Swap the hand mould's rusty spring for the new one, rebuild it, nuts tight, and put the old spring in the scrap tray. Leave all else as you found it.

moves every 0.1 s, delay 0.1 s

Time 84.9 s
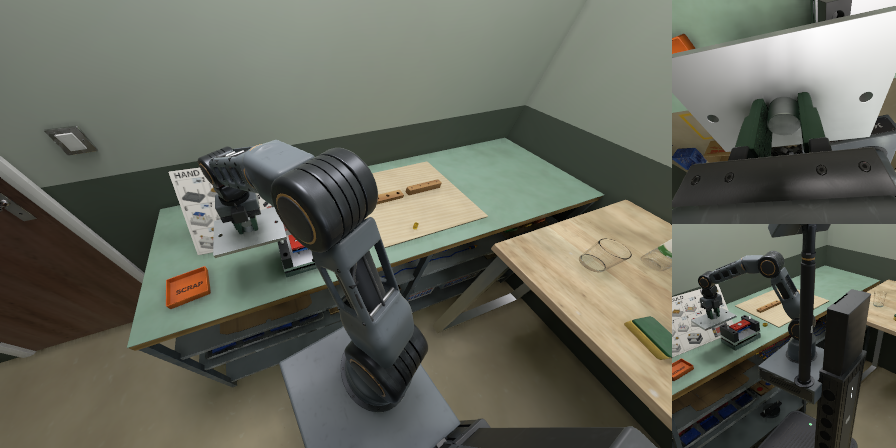C548 R432621355501600500594500533029e492544300 E472548

R482539493
R486540495
R490541496
R494542497
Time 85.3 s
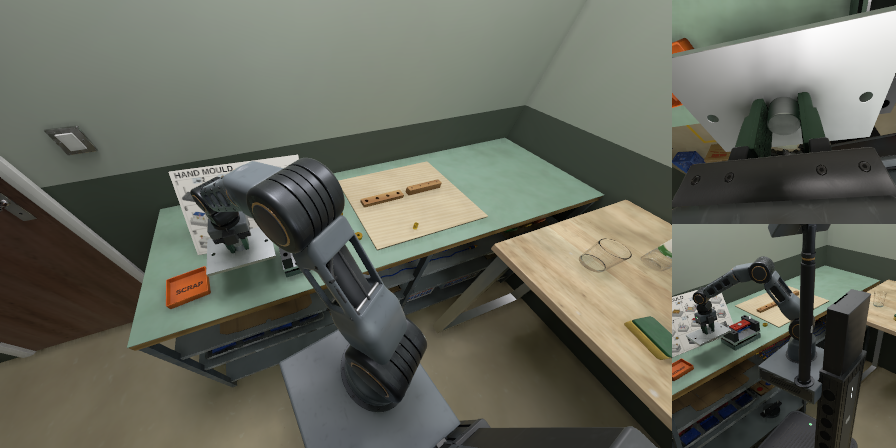C548 R423639351500600500594500533029e483550304 E472548

R497542498
R498538499
R500527500
R501516500
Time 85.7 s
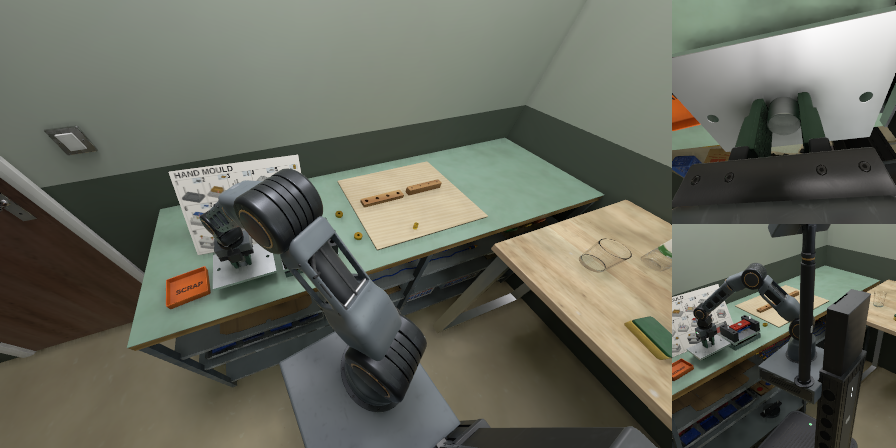C548 R421658350500600500594500533029e475558309 E472548

R501506500
hold
hold
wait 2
R501501500
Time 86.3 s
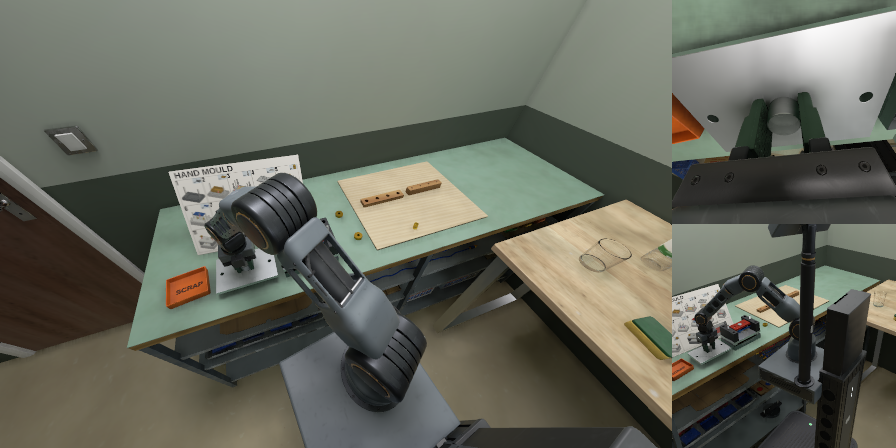C548 R421663350500600500594500533029e474560310 E472548

R501506500
R501508499
R501508499
R500506500
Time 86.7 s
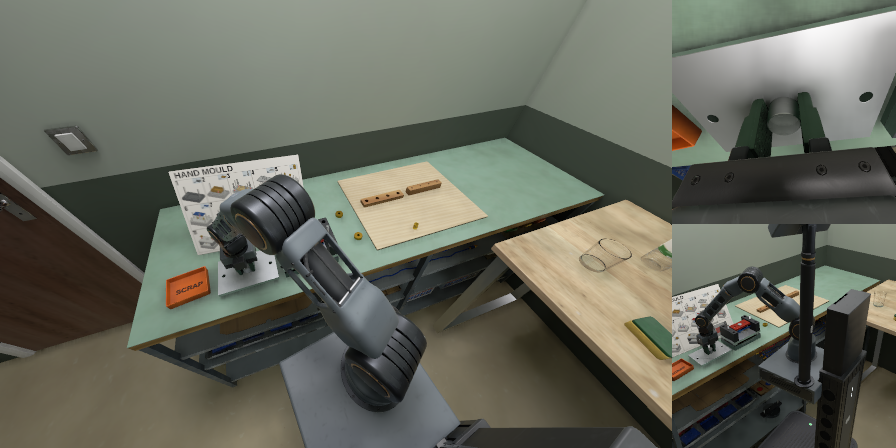C548 R421666350500600500594500533029e473561311 E472548

R500504500
hold
hold
R501502500500500500517
hold
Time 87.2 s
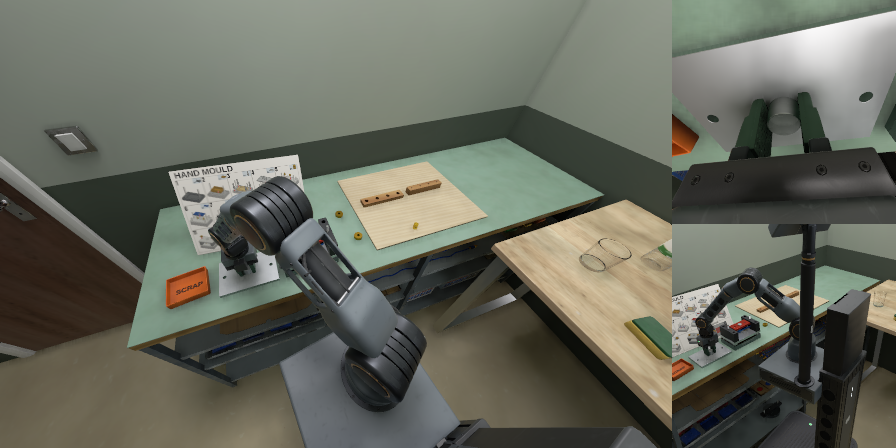C548 R421668350500600500594500533029e472563312 E472548

hold
hold
hold
hold
